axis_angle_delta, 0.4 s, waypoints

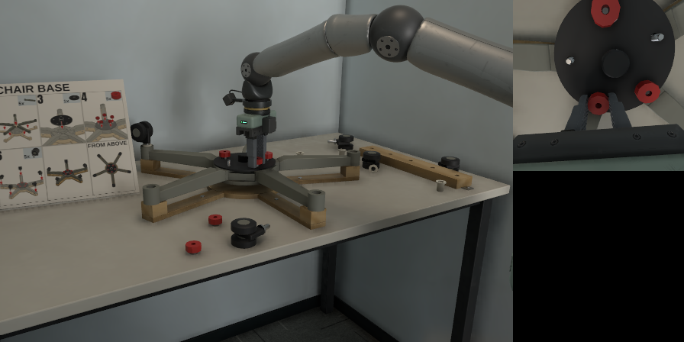R 739 2 83, 0 0 -100, 4 -100 0, 29. Camera 75 974 427, 54 -79 -30, -82 -57 1

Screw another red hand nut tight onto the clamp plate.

position: 0.1 0.1 0.0; rotation: 0.15 0.04 0.99 0.3; gripper: 3.9
